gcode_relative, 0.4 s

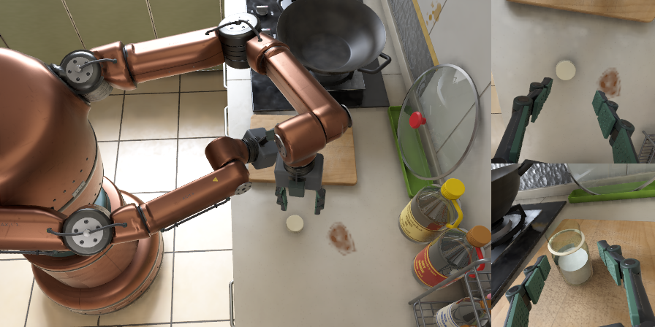R 529 578 52, 31 86 -41, 94 -33 1, 77. L 664 386 134, 14 3 -99, 84 52 14, 67. Camera 844 -4 1071, -33 36 -87, 74 67 0

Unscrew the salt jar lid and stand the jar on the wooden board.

T1 G91 G1 X-3.7 Y-8.9 Z5.2 A0.0 B0.0 C0.0 S86.0
T2 G91 G1 X0.1 Y-0.1 Z0.0
